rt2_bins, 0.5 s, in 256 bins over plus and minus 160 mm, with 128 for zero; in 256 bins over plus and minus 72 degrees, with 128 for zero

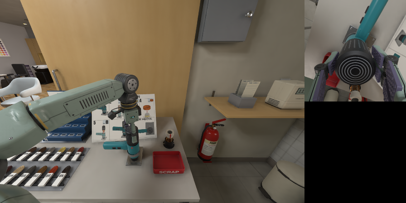R 629 26 975, 0 0 -100, 95 31 0, 63. Camera 247 -14 1316, 90 -13 -42, -15 -99 0

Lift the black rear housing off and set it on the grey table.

0 128 128 128 128 128 109 110
